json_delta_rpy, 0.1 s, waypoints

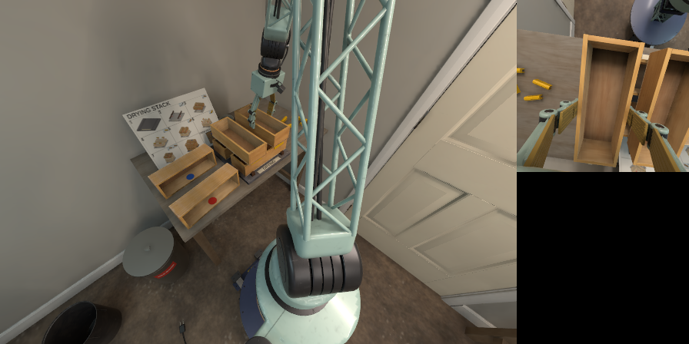R 593 -397 189, 18 -1 -98, 0 100 -1, 110. Base. Camera 36 156 690, 47 -45 -76, -69 -72 0

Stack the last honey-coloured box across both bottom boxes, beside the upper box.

{"arm": {"position": {"x": 1.5, "y": -0.8, "z": 0.7}, "rotation": {"roll": 0.1, "pitch": 0.0, "yaw": -0.2}, "grip": 0.57}, "base": {"forward": 0.0, "left": 0.1, "turn_left": 0.0}}
